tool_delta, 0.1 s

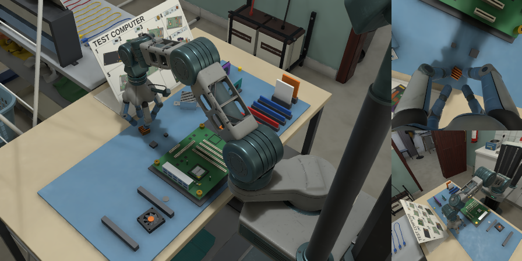R -171 1002 1026, 2 100 -6, -91 0 -42, 41, tips 0 -30 157, 30 0 157, 0 30 158, -30 0 157. Base. Camera 1070, 0 72 70, 100 -1 0

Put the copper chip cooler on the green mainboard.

R500500512502501481501t500500500i500500500m500501500r500500500 B500500500
